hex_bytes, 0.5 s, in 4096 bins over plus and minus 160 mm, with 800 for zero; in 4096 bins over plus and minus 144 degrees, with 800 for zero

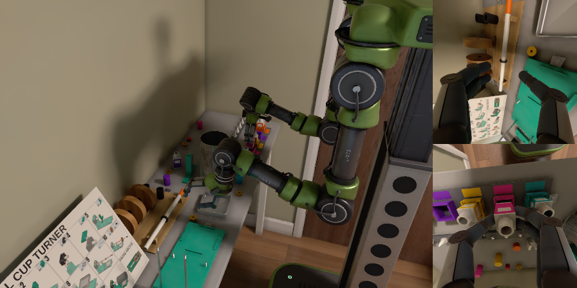R 169 863 1438, -1 100 -2, -31 -2 -95, 27, tips 0 -22 145, 12 22 146, -12 22 147. L -61 823 966, -68 71 21, 67 71 -21, 47, tips 0 33 145, 12 -31 147, -12 -31 147. Base. Camera 1751, 1 53 85, 100 -2 0

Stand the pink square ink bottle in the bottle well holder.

7FF7FE8367F67FF800E7E8008008008008008008008008007FF7FF8058008008009FD800800800800800800800800800800800800
